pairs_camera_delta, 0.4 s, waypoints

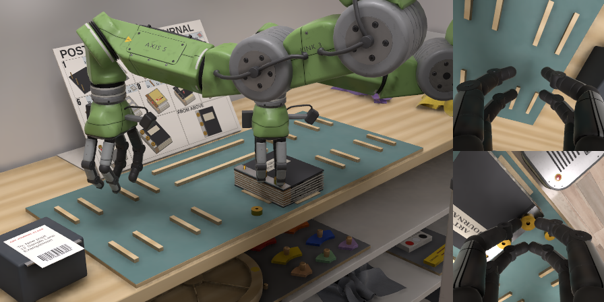R 84 49 1342, 2 93 38, 1 38 -93, 16, tips 18 -16 146, 18 16 146, -18 7 143, -18 -7 143. L -199 49 1245, 2 92 38, -48 35 -81, 32, tips 18 24 147, 18 -24 146, -18 -24 147, -18 24 146. Base. Camera 626, -2 -92 -38

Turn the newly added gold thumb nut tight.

R: position x=-1 y=-2 z=-4 rotation rx=-0.2 ry=-10.6 rz=-4.5 grip=-1 thumb thumb_x=+0 thumb_y=-1 thumb_z=+0 index index_x=+0 index_y=+1 index_z=+0 middle middle_x=+0 middle_y=+1 middle_z=+0 ring ring_x=+0 ring_y=-1 ring_z=+0 | L: position x=+0 y=+0 z=+0 rotation rx=+0.0 ry=-0.1 rz=+0.0 thumb thumb_x=+0 thumb_y=-1 thumb_z=+0 index index_x=+0 index_y=-1 index_z=+1 middle middle_x=+0 middle_y=+0 middle_z=+0 ring ring_x=+0 ring_y=-1 ring_z=+0 | base forward=+0 left=+0 turn_left=+0.0
